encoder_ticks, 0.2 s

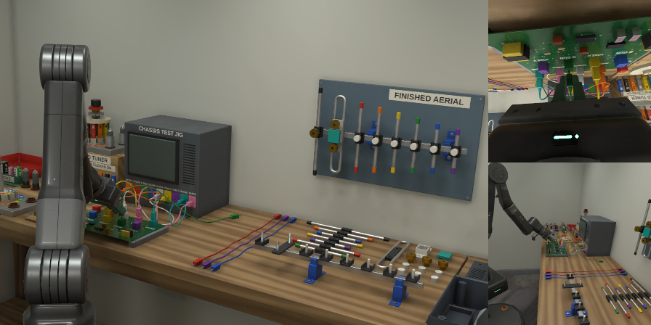R joints -82 29 115 -102 27 130, 214 508 67, 52 53 -67, -72 70 0, 12. Torso joints 320. Base. Camera 99 -1245 644, 26 94 -24, 97 -25 4
1111,2383,3353,887,2355,3527,12,320,0,0,2048

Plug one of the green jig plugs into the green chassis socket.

1115,2393,3356,864,2354,3549,0,320,0,0,2048
